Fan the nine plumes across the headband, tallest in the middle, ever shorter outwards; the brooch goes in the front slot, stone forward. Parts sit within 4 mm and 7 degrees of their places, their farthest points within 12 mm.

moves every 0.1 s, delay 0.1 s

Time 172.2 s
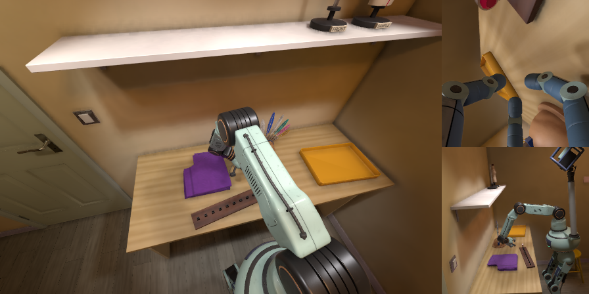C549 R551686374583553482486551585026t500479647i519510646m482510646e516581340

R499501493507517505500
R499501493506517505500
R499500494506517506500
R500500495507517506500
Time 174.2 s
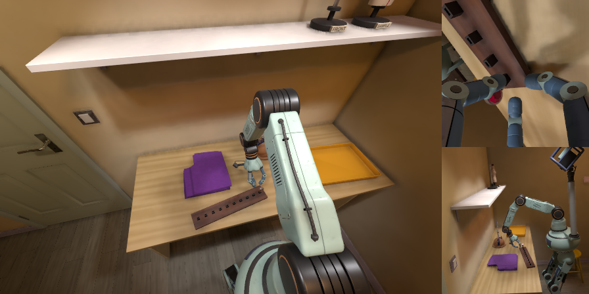C549 R551695356521585453562525574026t500479647i519510646m482510646e539567342

hold
hold
hold
R503502497
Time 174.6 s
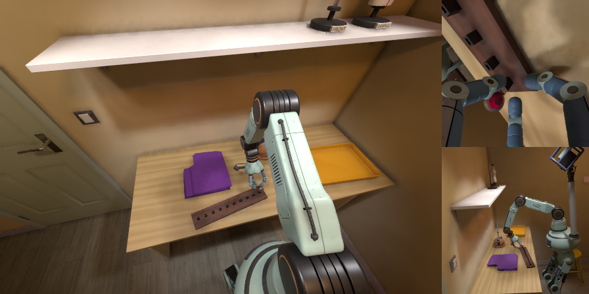C549 R551696354522585453562525574026t500479647i519510646m482510646e539567342

R505504494
R506504491501501501500
R507503490
R506502490
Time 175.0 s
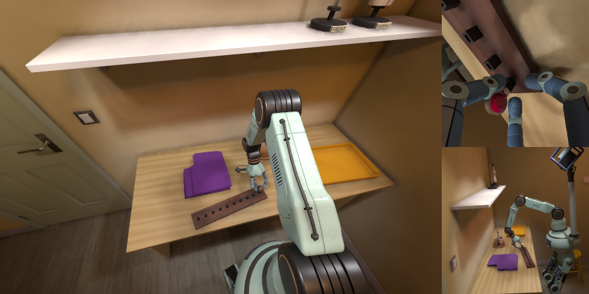C549 R553698351521586453563525574026t500479647i519510646m482510646e541567342

R504501492
hold
hold
Rt500505500i496498500m504498500
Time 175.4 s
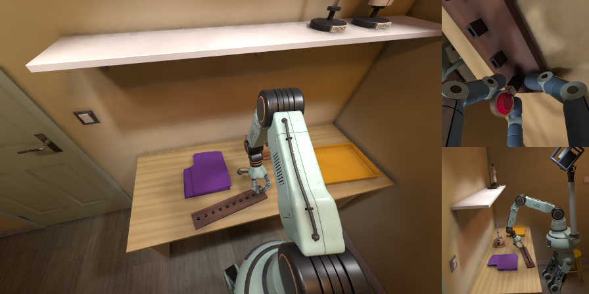C549 R555698349521586453563525574026t500479647i518510646m482510646e542566342

hold
Rt500505500m504498500
Rt500505500i496498500m504498500
Rt500501500i496498500m504498500
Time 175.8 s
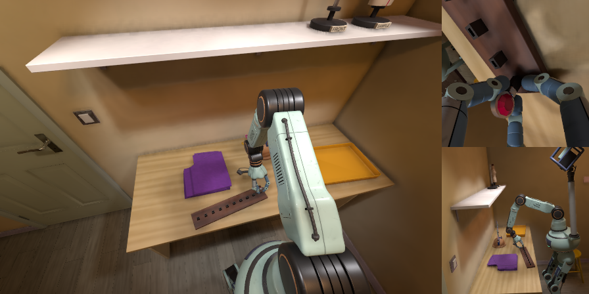C549 R555698349521586453563525574017t500484647i515508646m485509647e542566342

Rt500499500i496498500m504497500
Ri496498500m500499499
Ri496498500m500500499
Ri496498500
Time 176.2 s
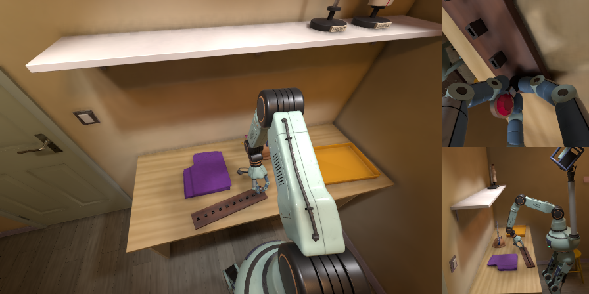C549 R555698349521586453563525574013t500483647i510506647m487508647e542566342

Ri496497500
Ri496497500
Rt500501500i497498500
Rt500506498i495497497m505496498
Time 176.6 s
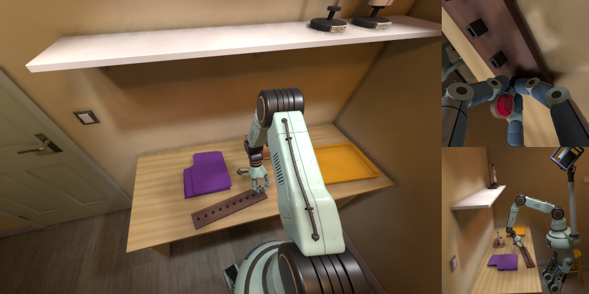C549 R555698349521586453563525574010t500483647i506503647m487508646e542566342

Rt500509496i491495494m509494495
Rt500505497i496498496m506496497
Rt500505498i496498497m506496497
Rt500506497i495497496m507495496
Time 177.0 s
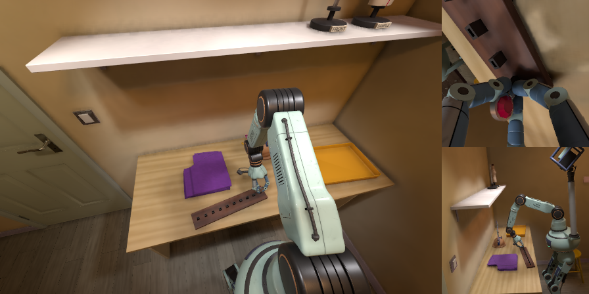C549 R555698349521586453563525574005t500486646i504502645m489507646e542566342

Ri494497496
Rm508494495
R500499500t500507497m508493495
R500494500i494496496
R500488500m508493495
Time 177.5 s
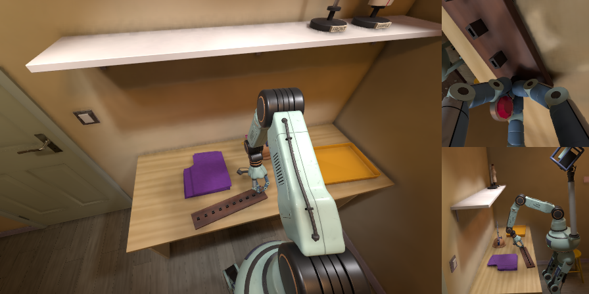C549 R555698349521586453563525574004t500486646i504502644m490507645e542566341

R499482501m509493495
R499479503i493496496
R498480504t500508496
R498484505m509492494
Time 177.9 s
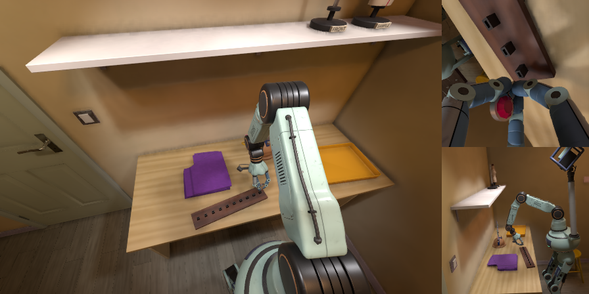C549 R554690350521586454563525574004t500486646i504502645m490507645e542560339

R498491503
R499497501m510492494
Rt500509496
Ri492496495m510491493
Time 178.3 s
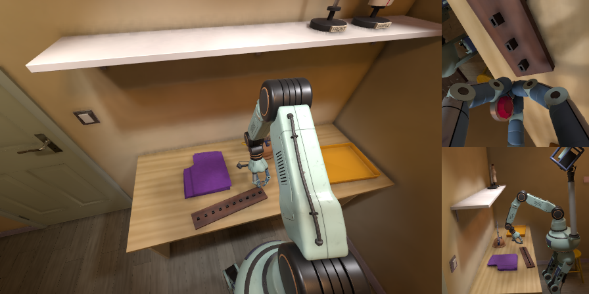C549 R554687350521586453563525574004t500486646i504502645m490507645e541557338

R501500500
R501499502500503500500
R502498504500506500500
R503498506500510499500
R504497509501515499500
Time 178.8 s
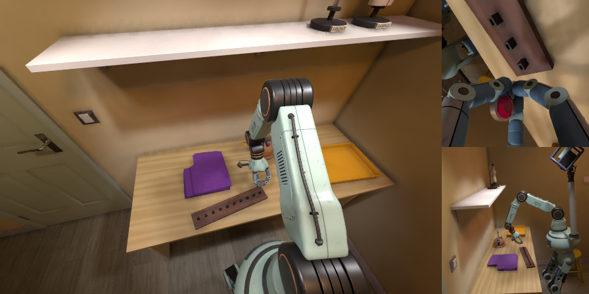C549 R554686351519586452566525571004t500487646i504502645m490507645e543558338

R505495510501517499500
R506494511501519499500
R506495511501519499500
R506495511501519498500
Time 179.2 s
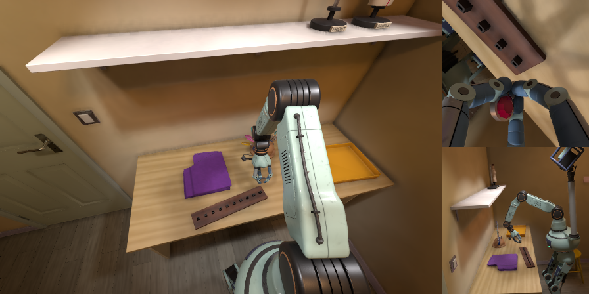C549 R556684355508586450582523553004t500487646i504502645m490507645e548558338

R505495511501519498500
R505495510501519499500
R505496509501519499500t500510495i492497496m510490493
R504497508501520499500
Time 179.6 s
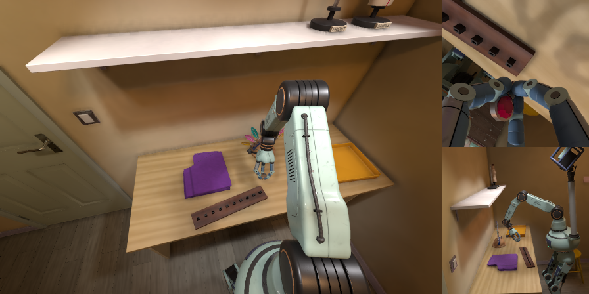C549 R558682360496587451594520528004t500487646i504502645m490507645e554559339

R505496509501520499500
R505495510500519499500
R506495510500519499500
R505496510501519499500
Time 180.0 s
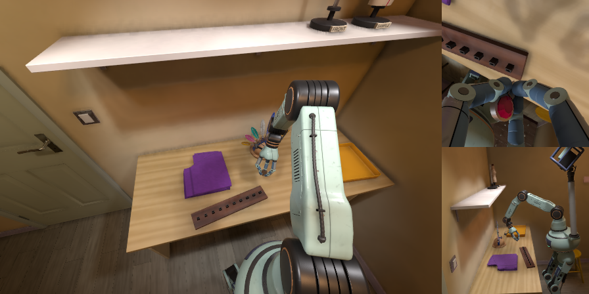C549 R560680364483588455598519500003t500487646i503502645m490507645e559559338

R506495511501519499500
R505495511500519499500
R506495511500520499500
R505495511501520499500
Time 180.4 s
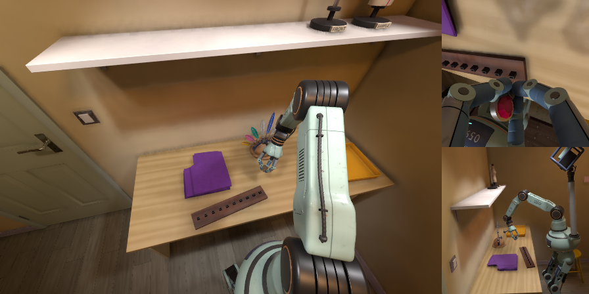C549 R562678368473588462594517472003t500487646i503502645m490507645e564558337

R506495511501519499500
R505495511500519499500i494496496m510489492
R505494511500519499500
R506494511501519499500
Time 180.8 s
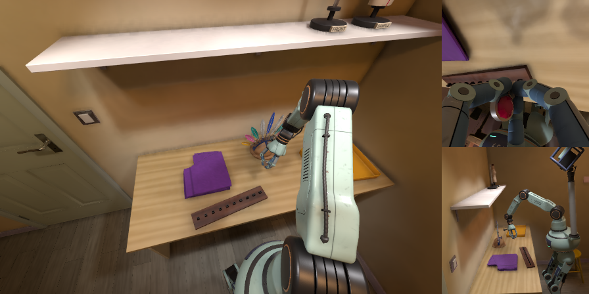C549 R564676373464589471583516446004t500487646i503502645m490507645e568557336

R506495511501519499500
R505496511500519500500
R505495511500519500500
R505495511500519499500
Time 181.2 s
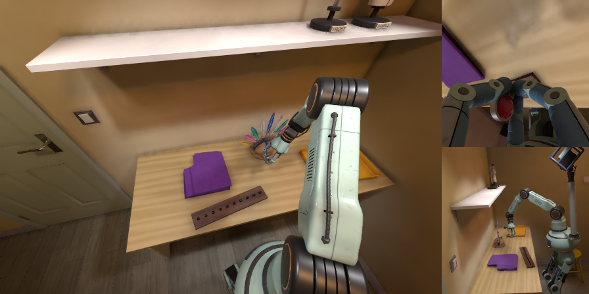C549 R566674379459589483564516425003t500487646i504502645m490507645e571555334

R506495511500520499500
R506495512500520499500
R506495511500519499500
R505495511500519499500
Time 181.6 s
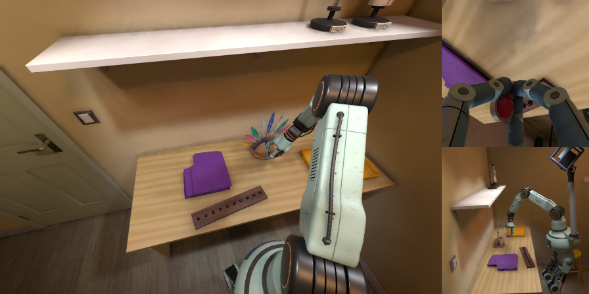C549 R568672384457590496539515409003t500487646i504502645m490507645e572553332

R505495511501519500500i494498496
R506495512501519500500
R506495511500519499500
R505495511500519499500
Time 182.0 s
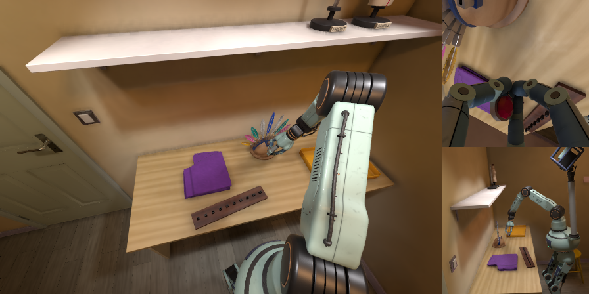C549 R571670389458590509512515402004t500487646i504502645m490507645e573550330

R505495511500519500500t500508496i496498498m508490494
R505495511500519500500t500507497i497499499m506491495
R505496510500519499500
R504496510500520499500m507491495
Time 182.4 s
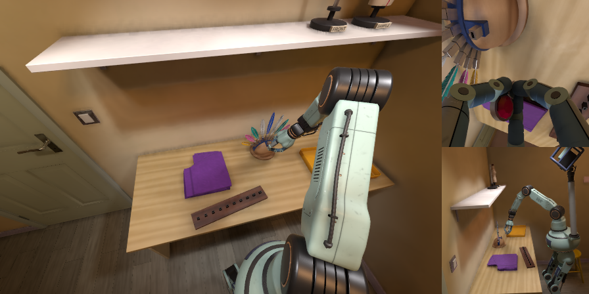C549 R573668394462590520484515402004t500486646i504502645m490507645e572548329

R504496510501520500500
R504496509501519500500
R505496510501519500500
R505496510501519500500
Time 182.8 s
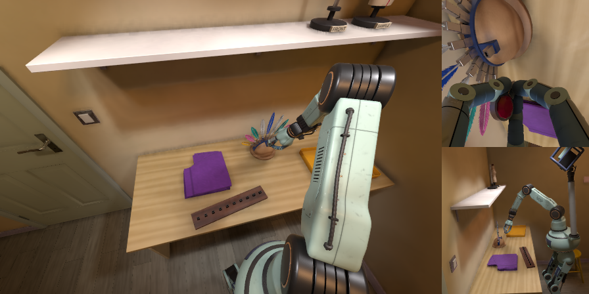C549 R575666399470590531456515411004t500486646i504502645m489507645e571545327

R504496510501518500500
R503497509501516500500
R502499508500512500500
R501501509500508500500
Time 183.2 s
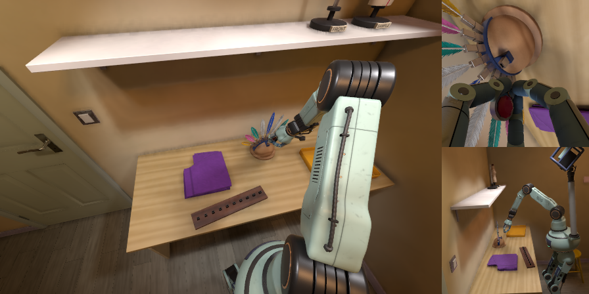C549 R577664404479590539434516426004t500486646i504502645m489507645e569543326

R499507516
R496512522
R495515519
R497513512t500508496i496498498m508491494
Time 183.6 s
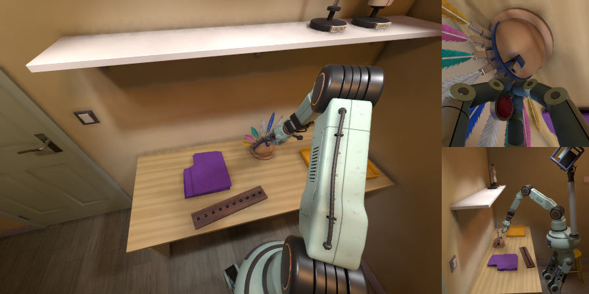C549 R577667410482590540429516431004t500486646i504502645m489507645e568548330

R499508505
hold
hold
hold
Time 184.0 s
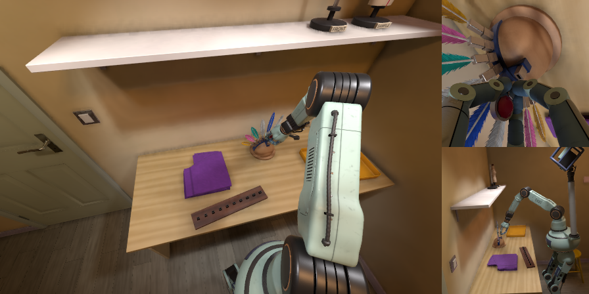C549 R576671413482590540429516431004t500486646i504502645m489507645e568552333

R500501500
R499502500500499499500
R499504499500498499500
R499505499500498499500
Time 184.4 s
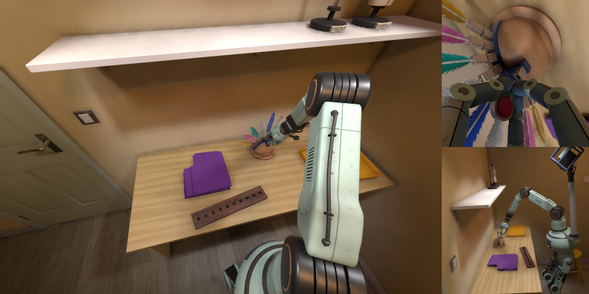C549 R576672413482590540430517430004t500486646i504502645m489507645e568552333

R499505500
R499504501500499500500
R500504500
hold
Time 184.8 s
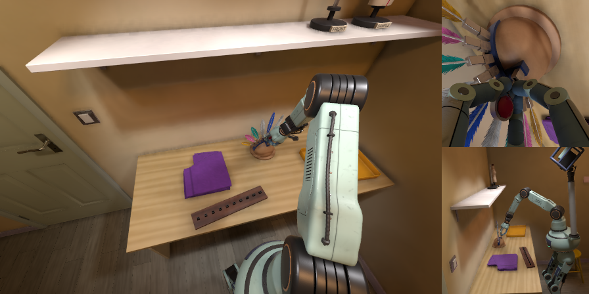C549 R575674413481590539432517429004t500486646i504502645m489507645e568553333

R500503500
R500504500
R500504500
R500504500
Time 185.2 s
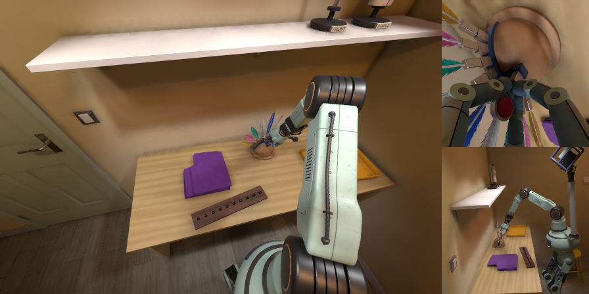C549 R575675413481590539432517429004t500486646i504502645m489507645e568554334

R500505500
R500505500
R500505500
R500505500
